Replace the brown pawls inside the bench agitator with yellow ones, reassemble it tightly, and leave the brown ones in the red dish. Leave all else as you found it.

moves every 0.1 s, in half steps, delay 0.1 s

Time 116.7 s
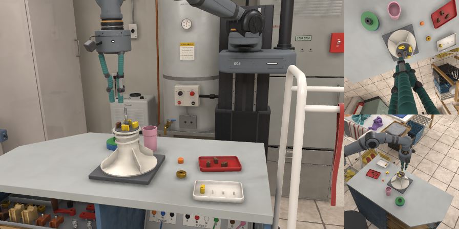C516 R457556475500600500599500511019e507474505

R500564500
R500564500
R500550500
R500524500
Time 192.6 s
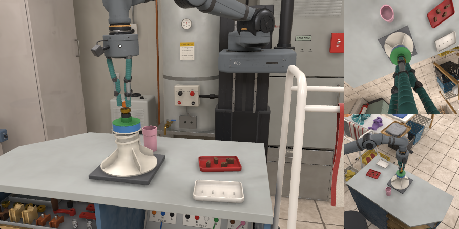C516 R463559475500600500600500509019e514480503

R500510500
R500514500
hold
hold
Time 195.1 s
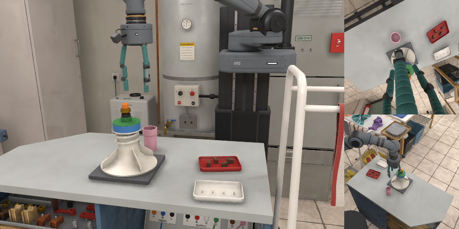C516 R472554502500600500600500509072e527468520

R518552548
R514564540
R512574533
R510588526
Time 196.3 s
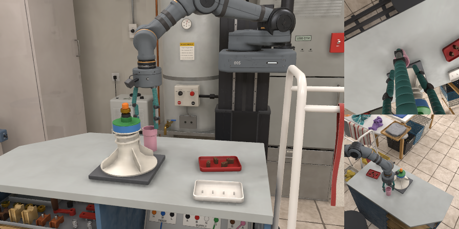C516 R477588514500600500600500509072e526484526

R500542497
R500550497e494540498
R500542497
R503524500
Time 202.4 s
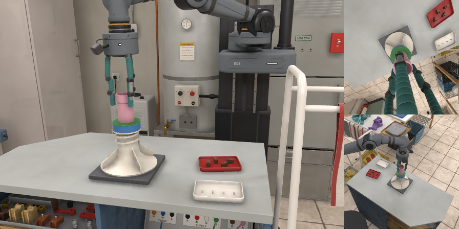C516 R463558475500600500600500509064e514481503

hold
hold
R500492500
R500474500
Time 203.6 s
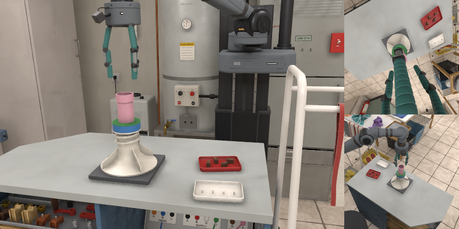C516 R466537478500600500600500509080e517468506

R552480544
R564480557
R568480563
R563480556
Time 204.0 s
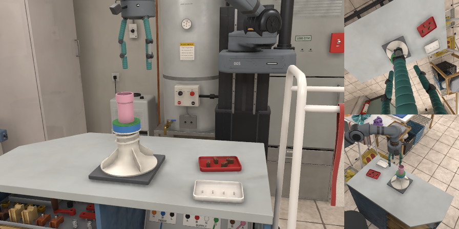C516 R477532487500600499600500509080e530459513

R546486542e548478526
R522494520e524492512
Re503502500
R498502499
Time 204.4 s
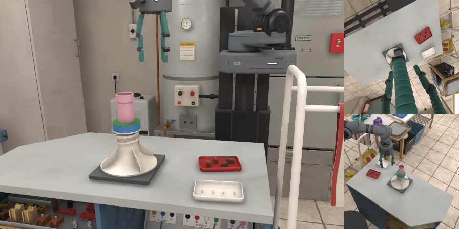C516 R487528497500600499600501509080e541454520

R500502500
hold
hold
hold
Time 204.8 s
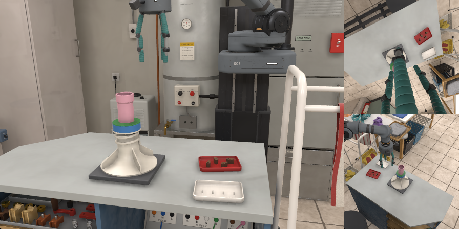C516 R487529497500600500600500509080e541454519

hold
hold
hold
hold
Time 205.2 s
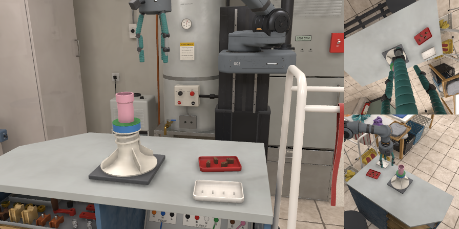C516 R487529496500600500600500509080e541454519

hold
hold
hold
hold
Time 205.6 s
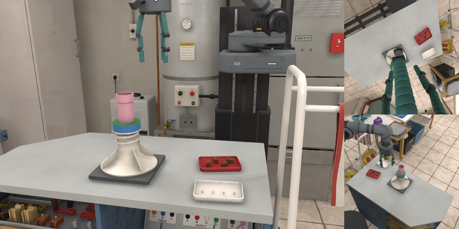C516 R487529496500600500600500509080e541454519

hold
hold
hold
hold
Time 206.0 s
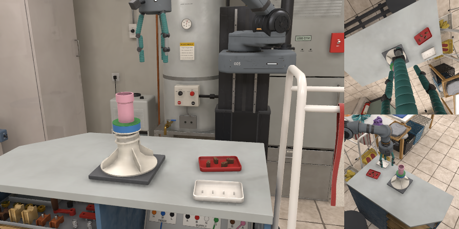C516 R487529496500600500600500509080e541454519

done
